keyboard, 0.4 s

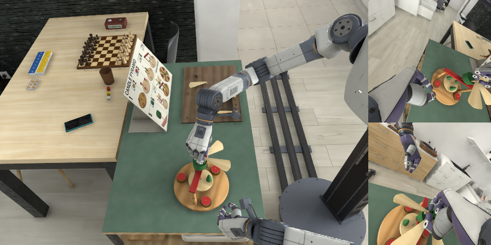R -6 879 558, -1 99 -12, -41 -12 -90, 0, tips 18 35 106, 19 56 108, 7 44 67, -10 41 60, -21 40 54. L 64 890 375, 0 57 82, 87 -41 28, 0, tips 15 -37 124, 16 -57 126, 6 -44 74, -10 -40 66, -22 -39 59. Base. Camera 1084, -7 77 64, 100 9 0

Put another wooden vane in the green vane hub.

R> d7 r5 w10 i9 q3 z4 index 0 2 0 middle 0 -1 4 ring 0 -1 4 little -1 -1 4
